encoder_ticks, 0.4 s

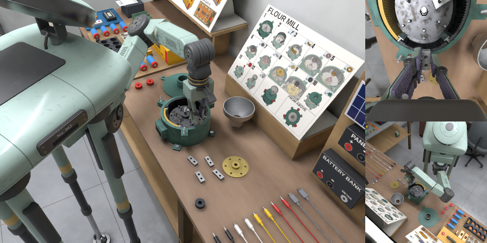R joints -17 107 59 128 58 102 0, 416 -253 939, 1 -2 -100, 87 -48 1, 16. Torso joints 552. Base. Camera -224 -598 1651, 59 38 -71, 53 -85 0
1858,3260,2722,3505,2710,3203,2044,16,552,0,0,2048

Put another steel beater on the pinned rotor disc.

1763,3242,2734,3558,2715,3185,2106,0,553,0,0,2048
